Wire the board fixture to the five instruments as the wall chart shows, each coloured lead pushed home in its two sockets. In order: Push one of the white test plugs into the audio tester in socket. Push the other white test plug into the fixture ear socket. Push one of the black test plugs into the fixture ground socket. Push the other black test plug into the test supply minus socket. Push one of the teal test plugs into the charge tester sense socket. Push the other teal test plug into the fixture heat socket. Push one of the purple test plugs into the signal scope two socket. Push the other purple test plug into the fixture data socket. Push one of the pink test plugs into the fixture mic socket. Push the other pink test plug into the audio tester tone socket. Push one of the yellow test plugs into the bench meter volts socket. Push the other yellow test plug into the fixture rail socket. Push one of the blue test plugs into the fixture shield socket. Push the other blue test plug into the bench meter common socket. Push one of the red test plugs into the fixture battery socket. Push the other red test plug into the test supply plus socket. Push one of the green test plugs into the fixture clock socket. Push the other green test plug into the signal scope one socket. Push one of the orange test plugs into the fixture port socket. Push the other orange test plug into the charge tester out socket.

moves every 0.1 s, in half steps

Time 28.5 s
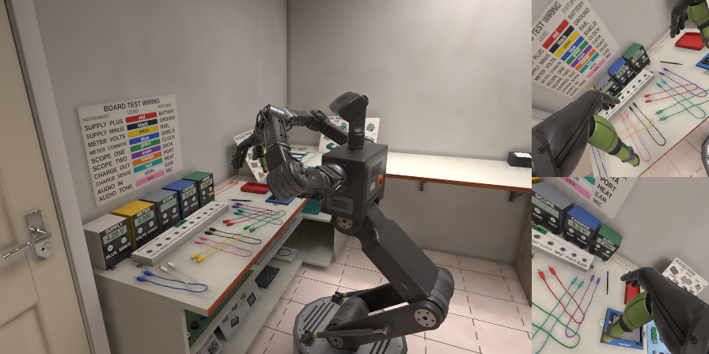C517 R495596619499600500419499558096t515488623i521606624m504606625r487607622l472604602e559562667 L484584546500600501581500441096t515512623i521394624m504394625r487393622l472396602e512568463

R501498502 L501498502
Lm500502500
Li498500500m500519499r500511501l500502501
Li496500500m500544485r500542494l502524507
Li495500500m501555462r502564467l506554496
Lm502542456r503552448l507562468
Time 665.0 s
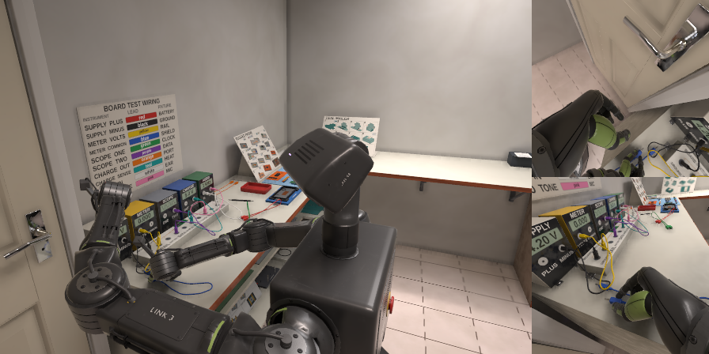C517 R407653483437574522536503593000t516538625i516559626m507545563r490542556l478542551e491620483 L387614455493576565562452563010t515471625i515436625m507457574r490460566l479461560e429584368

R575460480490478503500t501519493i503481493
R568448485490478503500t502521492i503480492
R562440487491478504500e553480555
R559434489491478504500
R554430493490480503500
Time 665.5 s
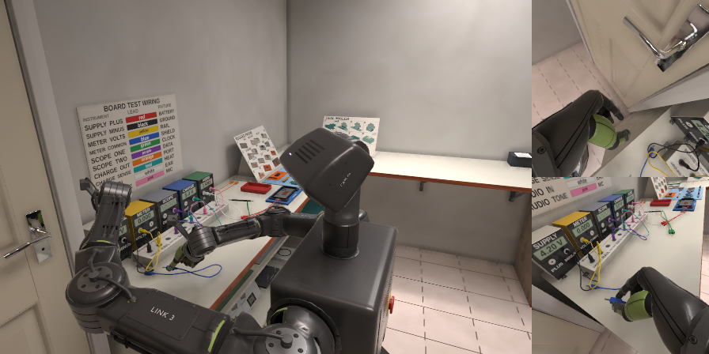C517 R423640478432573504518512598000t515538625i516559626m507545563r490543556l478542551e506617500 L387614455493576565562452563010t515471625i515436625m507457574r490460566l479461560e429584368

R551430495491480502500
R549428496492480503500
R549426496492482503500e545468534
R549426496492482503500e545466531
R549428496492482503500e546468529
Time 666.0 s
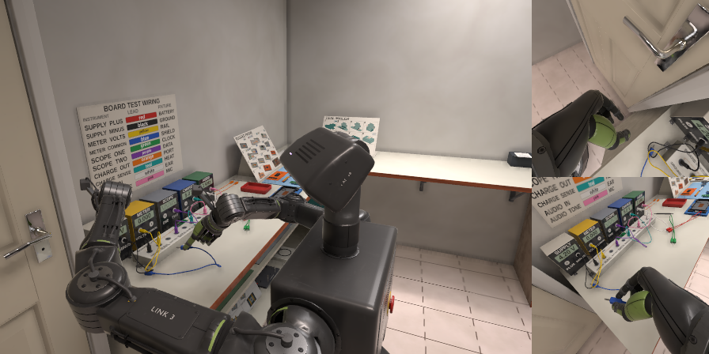C517 R438620477431571484498520598000t515538625i516559626m507545563r490543556l478542551e519609509 L387614455493576565562452563010t515471625i515436625m507457574r490460566l479461560e429584368

R550428498492482503500e549470526
R553430498492482503500e552470524
R553430498492480503500
R555434497491480502500
R556434499491482502500
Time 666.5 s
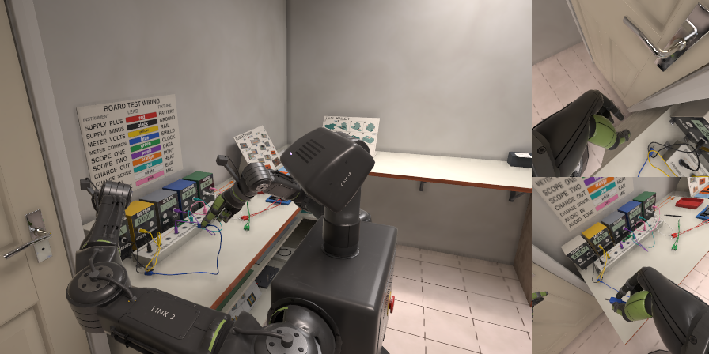C517 R453601476433567467480527594000t515538625i516559626m507545563r490543556l478542551e533601515 L387614455493576565562452563010t515471625i515436625m507457574r490460566l479461560e429584368

R556436499492482503500
R556436499492482503500
R559436499492482503500
R559436499492482503500
R559438499492482503500
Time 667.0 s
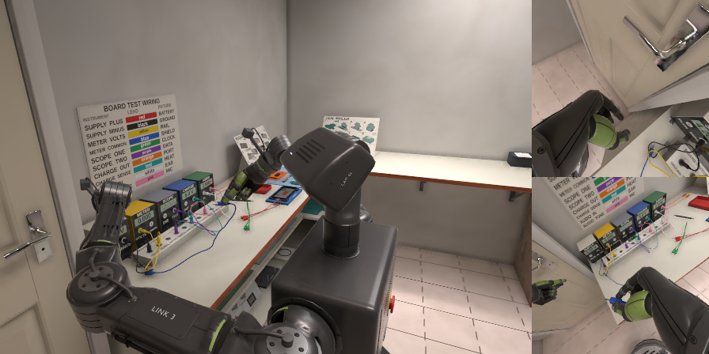C517 R469584476438562452464533587000t515538625i516559626m507545563r490543556l478542551e548595517 L387614455493576565562452563010t515471625i515436625m507457574r490460566l479461560e429584368

R560438498492484503500
R558440497494488502500
R543456498497492500500
R528472497
R513486498t501517493i503482493
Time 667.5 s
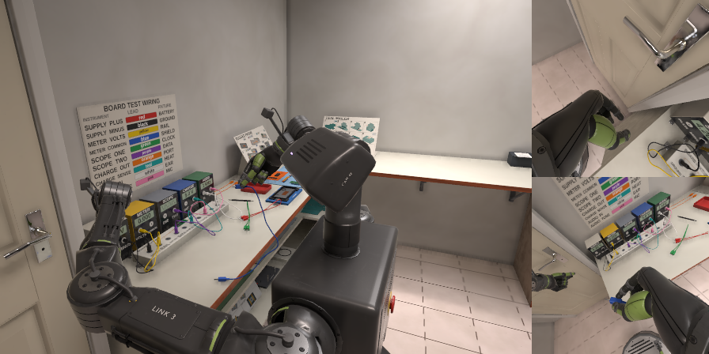C517 R481573475442559445457535583000t515538625i516559626m507545563r490543556l478542551e556591517 L387614455493576565562452563010t515471625i515436625m507457574r490460566l479461560e429584368

Rt500511496i502488496
Rt500509497i502490497
hold
Rt501510497
hold
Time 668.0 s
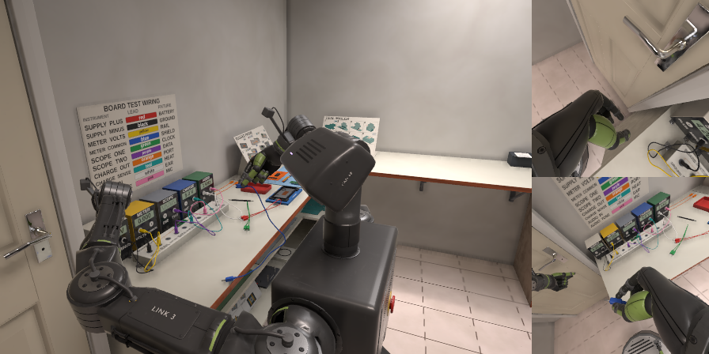C517 R481573475442560445457535583000t515537625i516559626m507545563r490543556l478542551e556591517 L387614455493576565562452563010t515471625i515436625m507457574r490460566l479461560e429584368

hold
hold
hold
R499496496
hold
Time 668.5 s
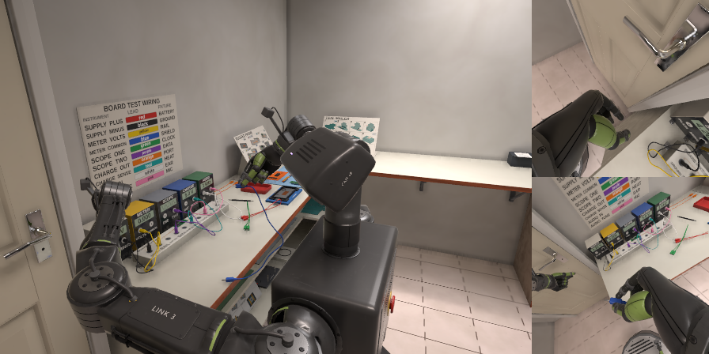C517 R481573475442560445457535583000t515537625i516559626m507545563r490543556l478542551e556591517 L387614455493576565562452563010t515471625i515436625m507457574r490460566l479461560e429584368

hold
hold
hold
R499496496 L502496496
R499494496 L502496493
R498490497 L503494488
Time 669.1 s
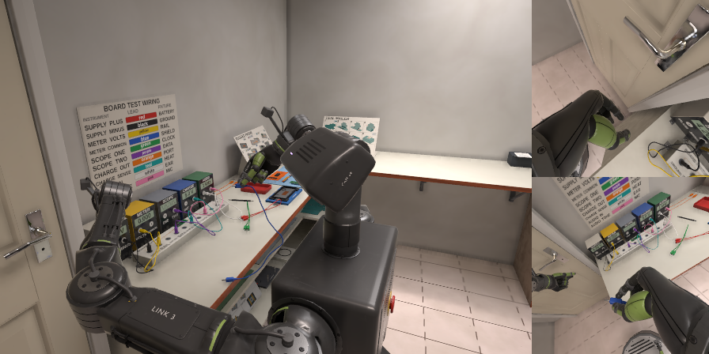C517 R481572475442560445457535583000t515537625i516559626m507545563r490543556l478542551e555591517 L387614455493576565562452563010t515471625i515436625m507457574r490460566l479461560e429584368

R496486495500500503500 L504492485
R494482495 L507490480
R492478496500502503500 L508488474
R489472495499502506500 L511486467
R486466498499502508500e492484499 L512484462
